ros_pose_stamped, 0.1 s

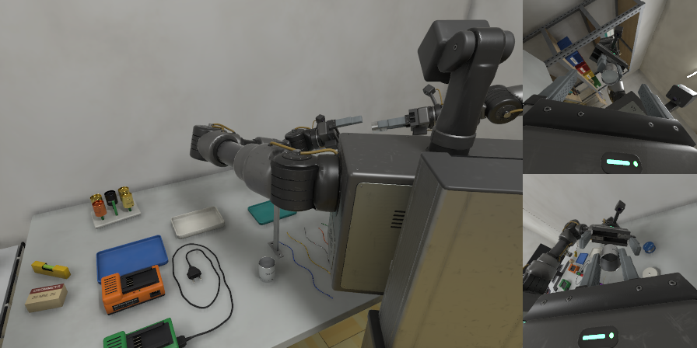R 445 14 291, 20 93 -30, 83 -32 -46, 32. L 457 70 271, -18 -93 33, -59 37 72, 110. Base. Camera -490 256 636, 86 11 -49, 13 -99 -1
right_pose: {position: {x: 0.4451, y: 0.0144, z: 0.2914}, orientation: {x: -0.731, y: -0.336, z: -0.356, w: 0.475}}
right_gripper: {position: 0.0323}
left_pose: {position: {x: 0.4566, y: 0.0704, z: 0.2711}, orientation: {x: 0.521, y: -0.253, z: 0.208, w: 0.788}}
left_gripper: {position: 0.1100}
base: {forward: 0.0000, left: 0.0000, turn_left: 0.000}

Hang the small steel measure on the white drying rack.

right_pose: {position: {x: 0.4452, y: 0.0154, z: 0.2912}, orientation: {x: -0.731, y: -0.337, z: -0.356, w: 0.475}}
right_gripper: {position: 0.0013}
left_pose: {position: {x: 0.4566, y: 0.0714, z: 0.2710}, orientation: {x: 0.521, y: -0.252, z: 0.208, w: 0.788}}
base: {forward: -0.0009, left: 0.0000, turn_left: -0.069}
